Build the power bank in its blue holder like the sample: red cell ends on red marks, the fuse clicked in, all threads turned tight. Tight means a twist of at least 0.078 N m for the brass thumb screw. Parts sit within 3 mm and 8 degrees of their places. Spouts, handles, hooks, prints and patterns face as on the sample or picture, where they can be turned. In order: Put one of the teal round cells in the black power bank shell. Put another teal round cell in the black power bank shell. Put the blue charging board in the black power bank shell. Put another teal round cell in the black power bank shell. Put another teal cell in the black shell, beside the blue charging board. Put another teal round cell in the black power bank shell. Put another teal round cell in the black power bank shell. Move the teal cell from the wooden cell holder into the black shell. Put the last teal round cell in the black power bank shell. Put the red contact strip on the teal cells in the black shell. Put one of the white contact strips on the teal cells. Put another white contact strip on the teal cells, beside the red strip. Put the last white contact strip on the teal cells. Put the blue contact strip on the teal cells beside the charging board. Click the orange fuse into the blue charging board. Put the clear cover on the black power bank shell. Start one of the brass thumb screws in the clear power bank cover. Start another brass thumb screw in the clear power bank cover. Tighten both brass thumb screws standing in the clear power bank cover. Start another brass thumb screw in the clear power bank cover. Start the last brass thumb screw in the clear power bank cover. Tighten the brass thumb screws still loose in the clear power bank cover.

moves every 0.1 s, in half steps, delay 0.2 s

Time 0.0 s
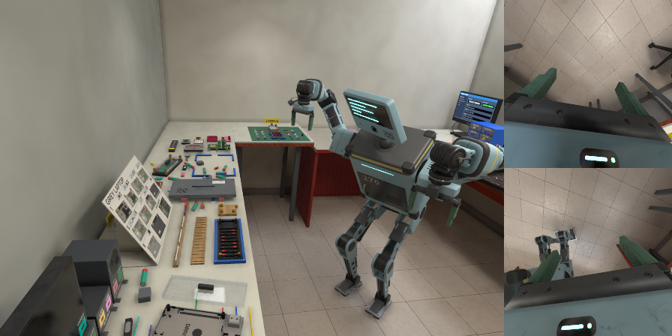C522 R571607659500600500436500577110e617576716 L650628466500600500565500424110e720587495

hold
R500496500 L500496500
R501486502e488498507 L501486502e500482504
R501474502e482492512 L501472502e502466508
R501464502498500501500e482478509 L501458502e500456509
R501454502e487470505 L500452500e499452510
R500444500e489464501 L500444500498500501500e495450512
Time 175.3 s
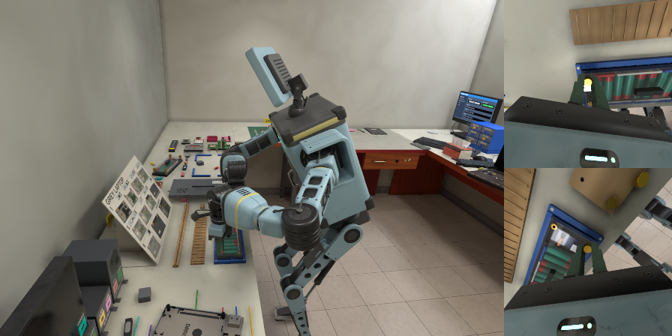C522 R488672528499600500573501568014e483634603 L478671470499600501536500593014e535608419

hold
R498500501500500500500
hold
hold
hold
R496500500501450502515e478460505 L500502500500452500515
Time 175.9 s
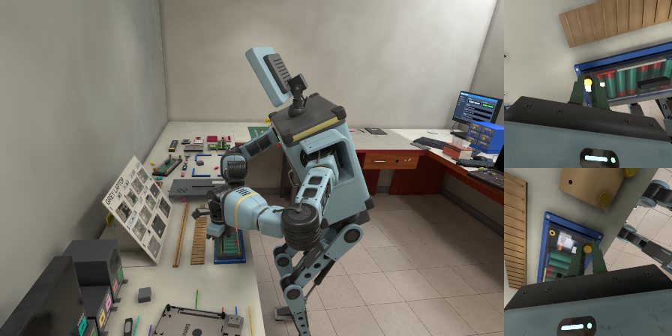C522 R488672528499600499575501567014e483634603 L478671470499600500537500593014e535608419

R494502501499400503500 L500502500500402500500
R496500500499382503500e478454505 L498500501500382500500
R502500499501380502500 L498500501500380500500
R502498499501380502500 L500498500500380500500
R502500499500382500500 L502500499500380500500
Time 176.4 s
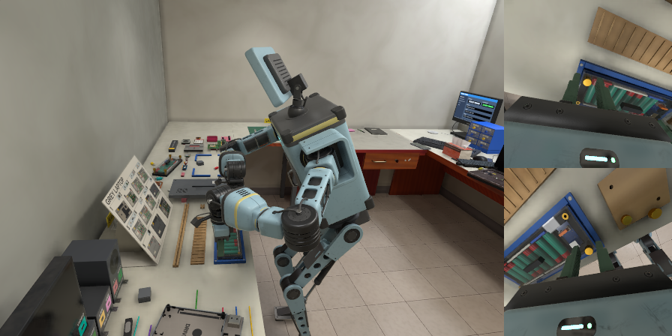C522 R487672528498600500503500600029e478624604 L478671470500600501458499591029e535610419

R500500500500382500500e489470501 L500500500500382500500
R500500500501382502500 L500500500500382500500
R500500500499380503500 L497498499500382500500e498500501
R502500499499382503500 L500500500500384500500
R500500500501388502500 L500500500500388500500
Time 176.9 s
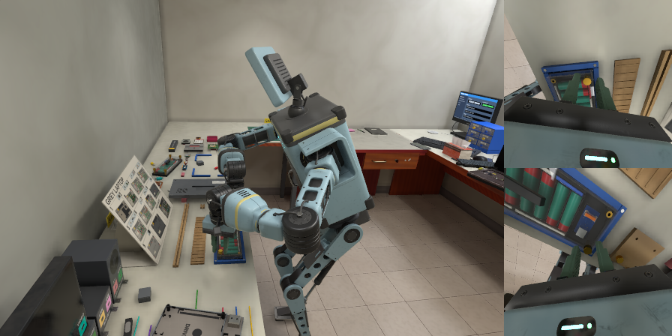C522 R487672528498600499407499536029e475617604 L478671470500600501400500491029e536611419

R500498500501394502500 L501502502500392500500
R500500500501392502500 L500500500500392500500
R502500499500386500500 L500500500500386500500e500500500
R502500499498382501500 L500500500498382501500
R500500500499380503500 L500500500498380501500
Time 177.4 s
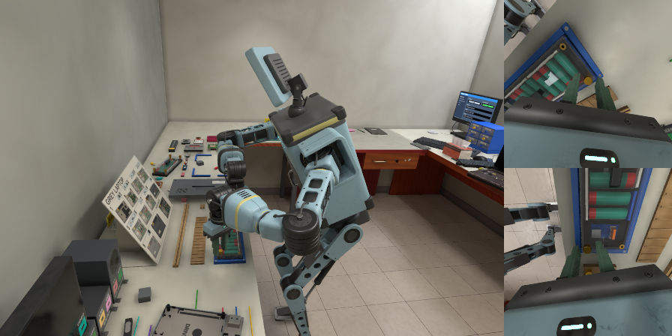C522 R487672528499600500422499437029e474612604 L478671470500600500459500409029e536613419

R500500500499380503500 L500500500500380500500
R500500500501382502500 L500500500501382502500
R500500500501382502500e495480496 L500500500501382502500e503502501
R502498499499382503500 L500500500500382500500
R500498500499380503500 L500498500500380500500
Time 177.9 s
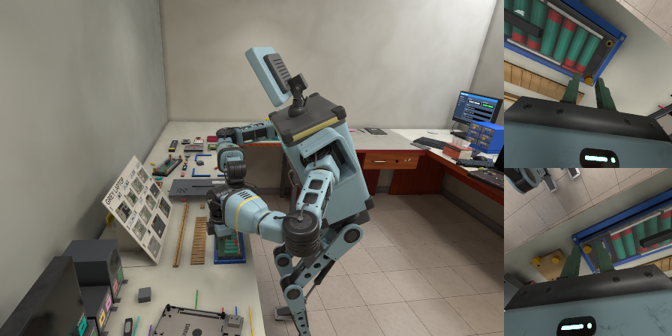C522 R487672528499600500512500401029e473608603 L478671470499600500555500417029e536614420

R500500500501380502500 L500500500501380502500
R500500500501382502500e498482496 L500500500501382502500e502502499
R500500500498384501480 L500500500500386500480
R500500500500452500500 L500500500500452500500
R500500500500548500500 L501500502500548500500
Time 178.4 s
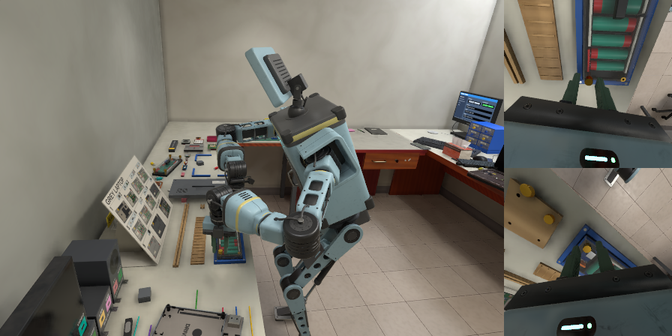C522 R487672528498600500596501472020e473604602 L478671470500600500599500517019e537616420

R500500500499604498500e501508502 L500500500500604500500
R500500500499618498500 L500500500500618500500
R500500500499618498500 L500500500500618500500
R500500500498620496500 L500500500500618500500e497490499
R501500497498620496500 L500500500500620500500
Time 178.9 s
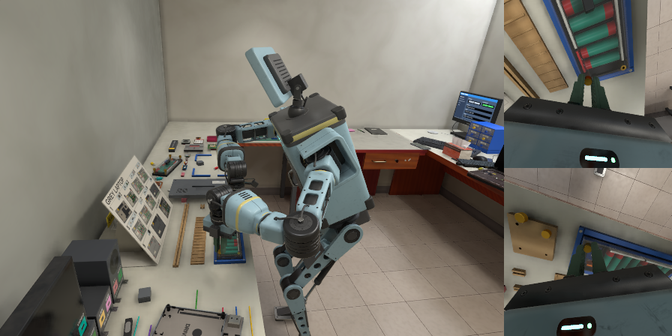C522 R487672528498600500542501409014e473606603 L478671470499600500578501437014e537615420

R501500497498618496500 L498500501499620498500
R501500497498618496500e502514504 L498500501499618498500
R499500498498620496500 L498500501500618500500
R498500496499620498500 L498500501500618500500
R498500496499618498500 L498500501500620500500e496490500
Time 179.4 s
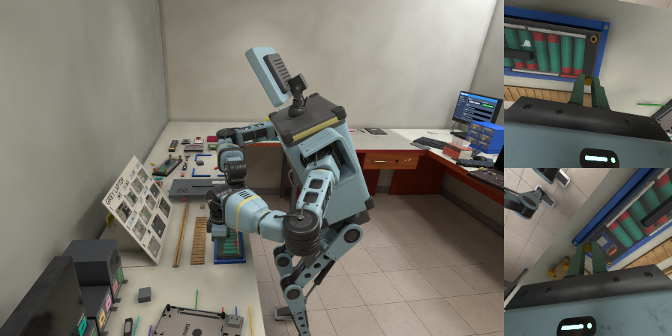C522 R487672528499600500436499423014e474611604 L478671470499600501478500403014e537613419

R500500496499618498500 L499500503499620498500
R498500496497620499500 L499500503499620498500
R498500496496618497500e505522502 L499500503500618500500
R497500495496618497500 L499500503502618499500
R495500496499620498500 L499500503502620499500
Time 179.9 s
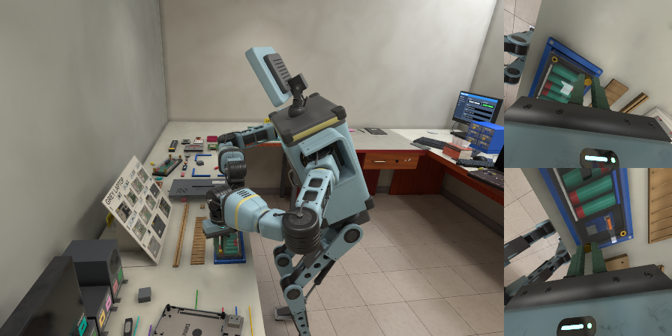C522 R487672528498600500403498523014e475617604 L478671470500600500403500478014e536612419

R495500496497620499500 L499502503500618500500e497490499
R494502497497620499500 L499502503500620500500
R494502497497618499500e509528504 L501502502499620498500
R493502499497620499500 L501502502499620498500
R493502499497620499500 L501502502499618498500
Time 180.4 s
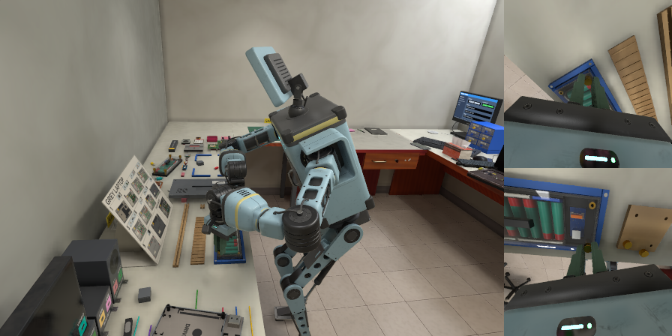C522 R488672528499600501479499598014e478624604 L478671470499600500438499579014e536610419

R493502499497620499500e515532503 L501502502499618498500
R491502500498618501500 L501502502498618496500
R492502502498584501500 L500502500498584496500
R492502502498538501500 L500502500499536498500
hold
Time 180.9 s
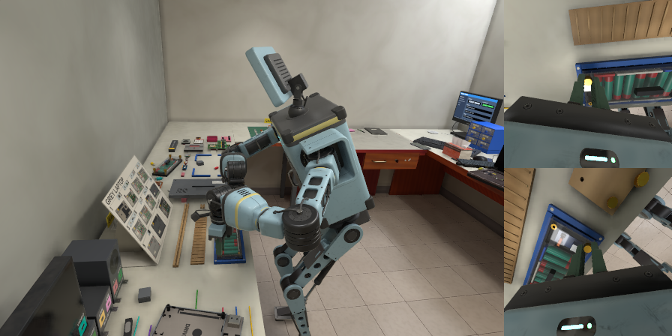C522 R488672528499600500572501570014e482633603 L478671470500600500534500594014e535609419

hold
R500500500500500500500
hold
hold
hold
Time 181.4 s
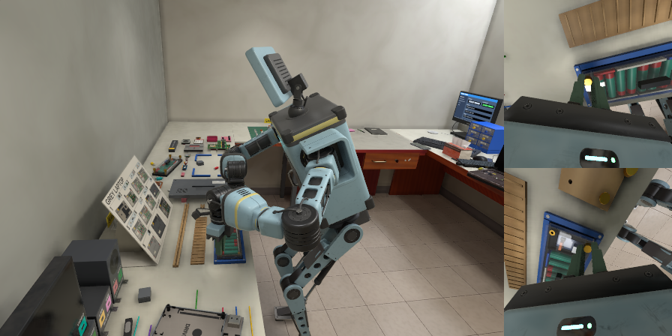C522 R488672528499600499575501566014e482634603 L478671470500600500537500593014e535609419

R496500500499448503515e480464504 L498502501500450500515
R494500501500400504500e470442507 L498500501500400500500
R496500500500382504500 L498500501500382500500
R500500500501382502500 L500500500498382501500
R500500500501382502500e487468500 L500500500498382501500
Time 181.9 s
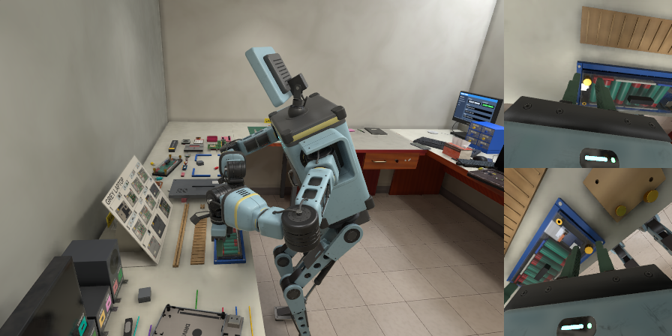C522 R487672528498600499525501597029e478625604 L478672470500600501479499598029e535610419

R500500500501382502500 L500500500500382500500
R500500500501380502500 L500500500500380500500
R502500499498382501500e491472500 L500500500500382500500e502500499
R502500499500388500500 L500500500501388502500
R500498500501394502500 L499498498501392502500
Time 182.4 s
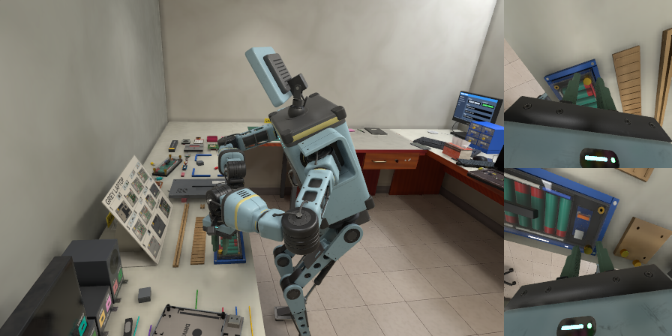C522 R487672528499600499417499556029e475617604 L478672470500600500401500514029e536612419

R500498500499392503500e497492499 L502500499500392500500
R500500500499386503500 L500500500500386500500
R500500500501382502500 L500500500500382500500
R500500500501382502500 L500500500500382500500e499504503
R502500499501382502500 L500500500500382500500
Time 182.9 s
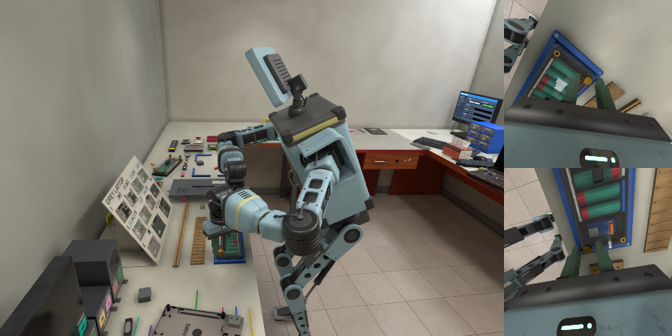C522 R487672528498600500406498466029e474613604 L478671470500600501431500427029e536614419

R500500500499382503500 L500500500500382500500
R500500500498380501500e496478497 L500500500500382500500
R500500500501380502500 L500500500500382500500
R500500500501382502500 L500500500500380500500e500502500
R502500499501382502500 L500500500500380500500
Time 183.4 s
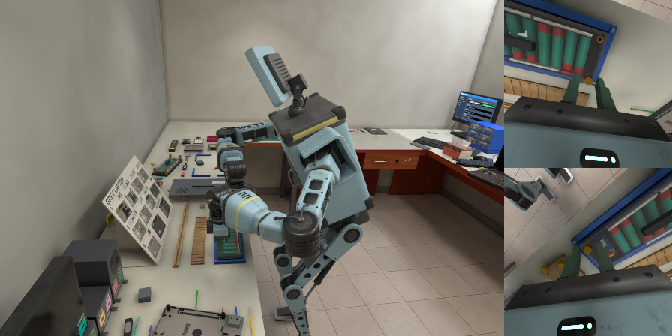C522 R487672528498600500490500400029e473608603 L478671470500600500535500406029e537615420

R500498500499382503500 L500500500501382502500
R500498500498380501500e497482499 L501500502499382503500
R500500500500380500500 L500500500498380501500
R500500500499386503480 L500500500500384500480
R500500500500452500500 L500500500500452500500e500498500
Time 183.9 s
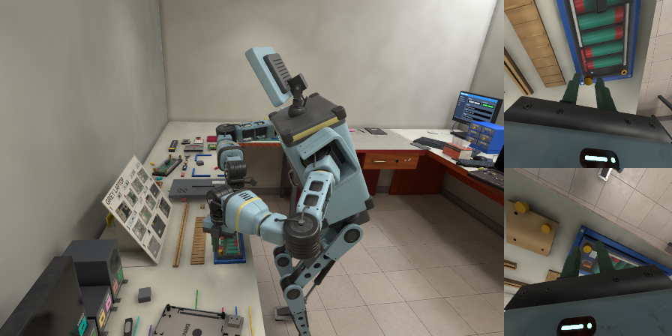C522 R487672528499600500585501448029e473604602 L478671470499600500600501491029e537617420

R500500500500548500500 L500500500500548500500
R500500500499604498500e501508502 L500500500500604500500
R500500500501618497500 L500500500500618500500
R500500500501618497500 L500500500500618500500
R500500500499618498500 L500500500499618498500
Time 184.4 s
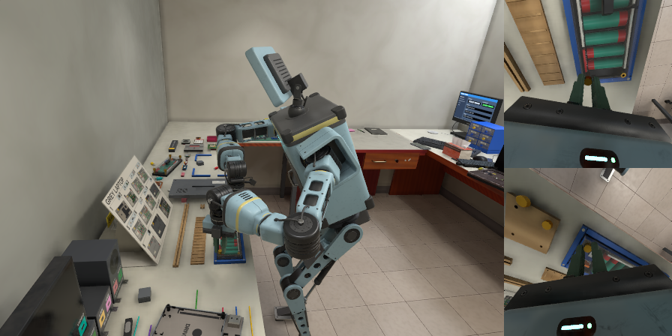C522 R487672528498600500551501414014e473605603 L478671470499600500584501446014e537616420

R502500499499618498500e502514504 L498500501499618498500
R501500497498618496500 L498500501499618498500
R501500497498620496500 L498500501499618498500e495488498
R501500497498620496500 L498500501499620498500
R500500496498618496500e502516504 L498500501499620498500
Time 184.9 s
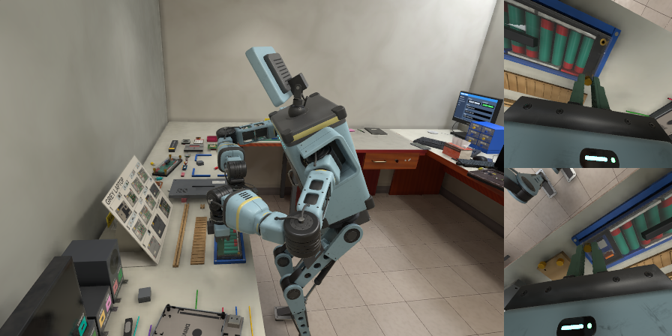C522 R487672528498600501445500416014e474610603 L478671470499600500489500401014e537614420

R500500496496618497500 L498500501500620500500
R498500496499618498500 L499500503500618500500
R497500495499620498500 L499500503499618498500
R497500495496620497500 L499500503499618498500e494492501
R497500495496618497500 L499500503502620499500
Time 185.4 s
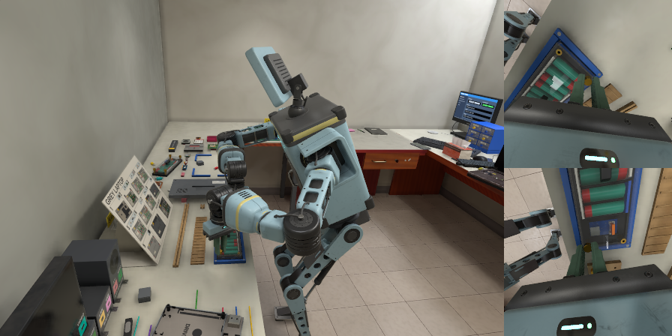C522 R487672529498600501400498502014e475615604 L478671470500600500410500457014e536613419

R495500496496618497500e505522502 L499500503502620499500
R495502496497620499500 L500500504500620500500
R494502497497620499500 L500500504499620498500
R494500497496620497500 L500500504501618497500e496490500
R494502497496620497500 L501500502501618497500
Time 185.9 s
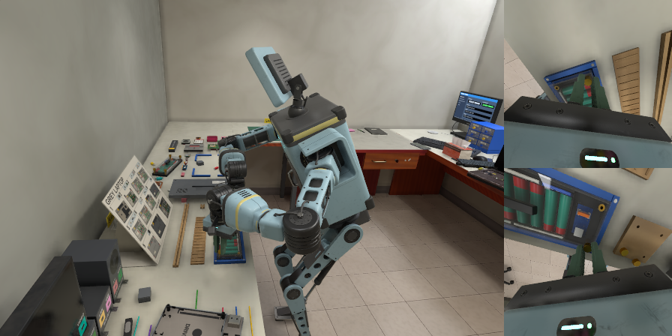C522 R488672528498600501458499591014e477622604 L478672470499600500422499563014e536612419

R493502499497618499500 L501500502499618498500
R498500501500484500500 L500500500500484500500
hold
hold
hold
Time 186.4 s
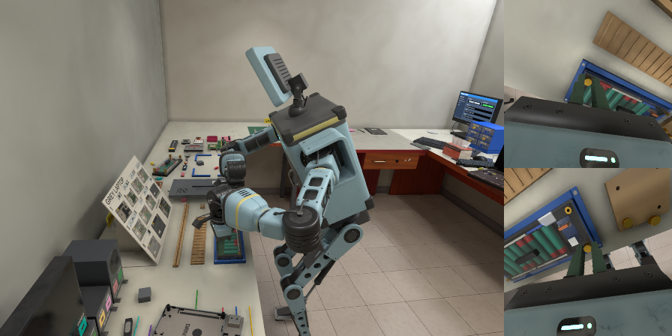C522 R488672528500600500498500600014e479626604 L478672470499600500453499588014e536611419

hold
R498500501501524502500e499498498 L498500501500526500500
R498500501501550502500 L498500501500552500500
R498500501502560499500 L500500500499560498500
R498500501502556499500 L500500500499556498500
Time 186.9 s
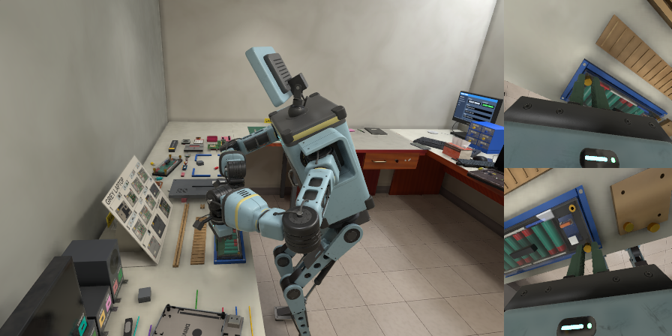C522 R488672528499600500512500599014e479626604 L477672470499600500468499595014e536611419

R498500501502536499500 L500500500500534500500
L500500500500512500500
hold
hold
R499500503501502502510 L500500500500500500513
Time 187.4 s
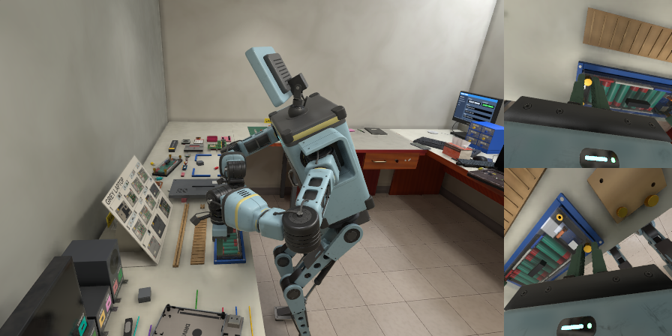C522 R488672528500600500538500593014e480629604 L477672470499600501494499600014e536611419

hold
hold
hold
R501492497 L500492500
R500482500e492478498 L500480500
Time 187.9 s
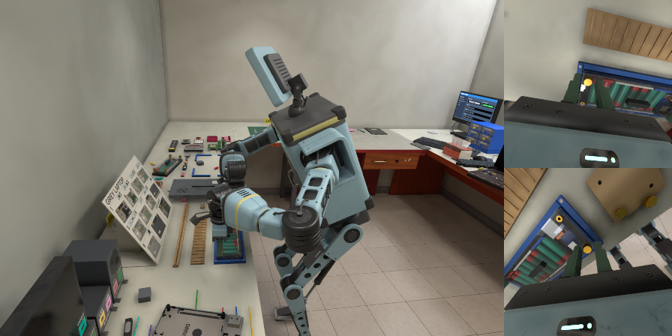C522 R488672528499600501539500592024e480629604 L477672470499600501494499600027e536611419

R498466505e481458503 L501468511500492500500
R498450513e473438512 L503460535499480498500e476490506
R493444538e472440536 L505462568499462498500
R484450572e473448569 L507474598498444501500
R479464595e477450596 L510488615498434501505
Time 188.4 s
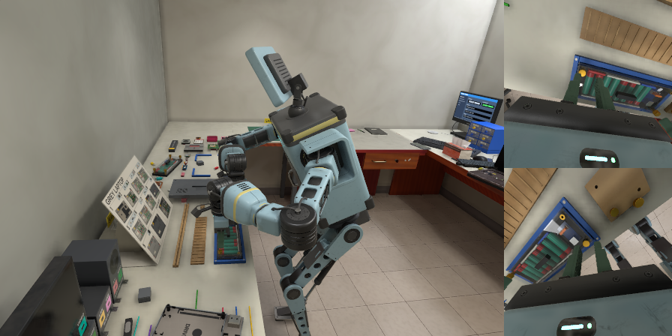C522 R487662532499600501539500592024e475617607 L478663477499600500478500598027e531609421

R475480606e487466607 L509494622500428500500
R474492612e501486615 L510498624500426500500
R474498616e513496620 L511502626500426500500
R472500617e523494624 L511502626501424502504
R472502622 L511502630501422502500
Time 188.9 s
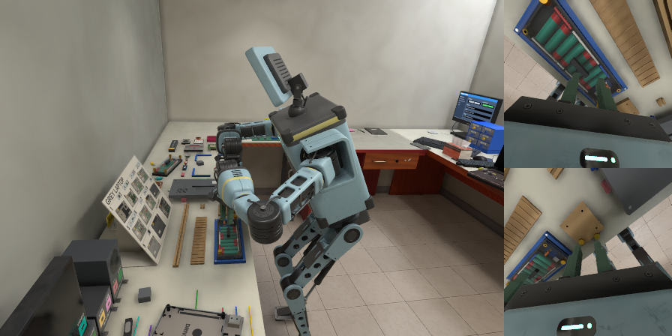C522 R481656561499600500539500592024e474610637 L482661510500600499423500564032e508617439

R472500624 L512504632501422502500e430522615
R472502624 L512514623502428499500e439494601
R472502622 L508522603503438501500e455486585
R476500611501500502500 L505528563501458502500e477502555
R480500593 L502528529500480500500
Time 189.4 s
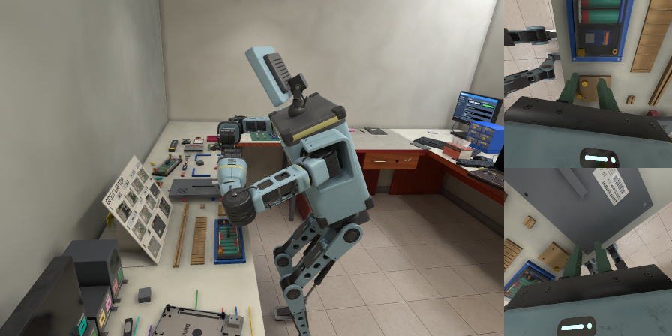C522 R474657595500600500539500592024e488607670 L485664544500600500400500502036e491620467

R485500565 L500518509
R490498540
R494500519
hold
hold
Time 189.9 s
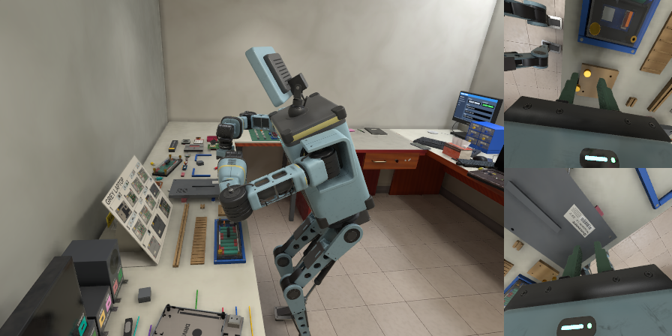C522 R471656611500600500539500592024e499605683 L486668547500600500400500493036e491622471

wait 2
L502510499500498500493
L502520499500498500490
L502528499
L502532499
L500528500
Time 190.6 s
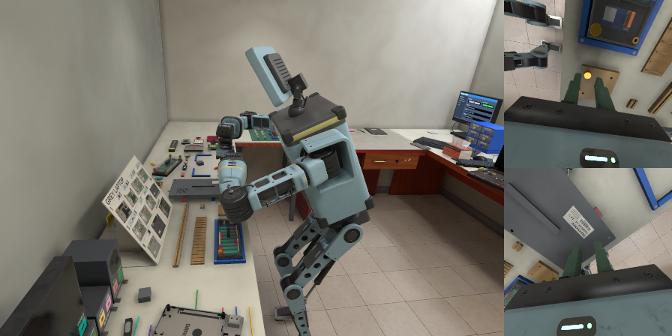C522 R471656611500600500539500592024e499605683 L486671547500600500400500492026e492624471

L500518500
L500510500
L500504500
hold
hold
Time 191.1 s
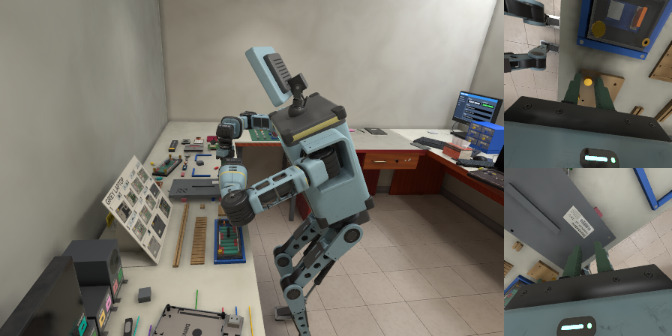C522 R471656611500600500539500592024e499605682 L486676547500600500400500492026e493626471

L500500500500500500485
hold
hold
hold
L500492500
L500482500
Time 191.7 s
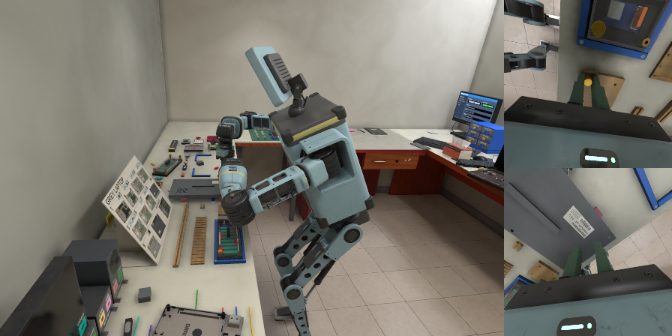C522 R471656611500600500539500592024e499605682 L486676547500600500400500492014e493626471

L501466497501494502500
L501452490500486500500
L504450470500466500500e496460471
L507456449500438500500e506456447
R502500495500494500500 L509466432500418500500e522478436
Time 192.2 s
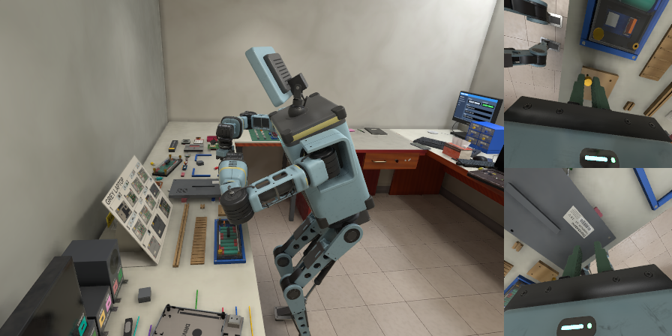C522 R471656611500600500539500592024e499605682 L486667544500600500402500479014e492621468

R504500486500482500500 L510480426500408500500e533494430
R509502475500462500500 L509492425500406500500e534480427
R515504460500438500500 L509496425500406500500e540478426
R518506445500420500505 L509498425501406502500e549490431
R520506437500408500500e458502452 L509500425500406500500
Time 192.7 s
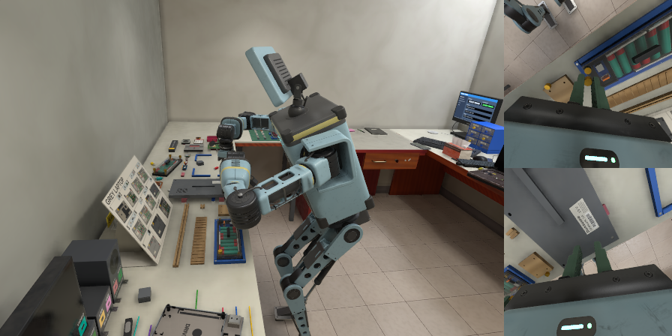C522 R473657604500600500504500600024e495606679 L489661523500600500459500409014e500615449

R521506434501402502500e457502446 L508500423500406500500
R522506431499398503500e460504442 L509500425500406500500
R522506431498398501504e461506437 L510500426498406501500
R523506433500400500500e463504440 L509500425498406501500
R523506433500400500500e466504432 L511500424500406500500
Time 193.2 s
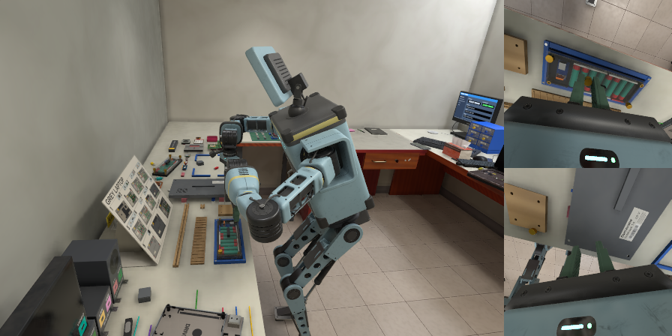C522 R478659587499600500428499569033e484607664 L491661504500600500537500407014e516614431

R523506433500398500500e469502430 L511500424501406502500
R523510433498398501503e474502430 L509502425500408500500
R523514433498400501500e476502431 L509504425500408500500
R522518436498404501500e481504431 L510508429498412501500
R520524439498412501500e486506437 L507512437499420503500
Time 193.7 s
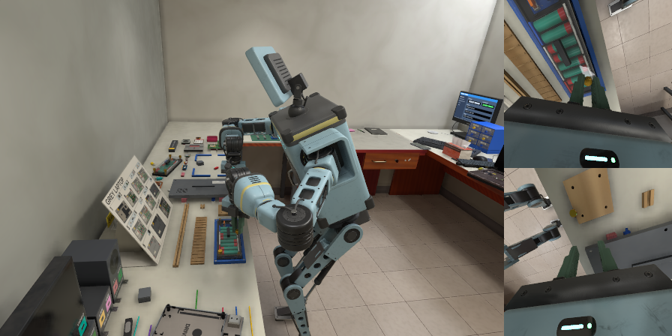C522 R484661569500600500402500480036e475608645 L493662483500600500595500470014e536609419

R514528454498432501500 L507516453500440500500
R510530472500458500500 L504518470500462500500
R505524488500480500500 L501514486500480500500
hold
R500502500
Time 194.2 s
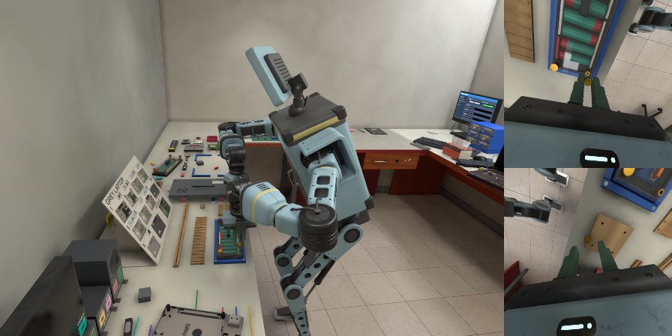C522 R487669558500600500426500432036e473610634 L494666471500600500598500519014e546606415

hold
hold
R500504500500500500496
R500512500500500500490
R501522502
R499528503
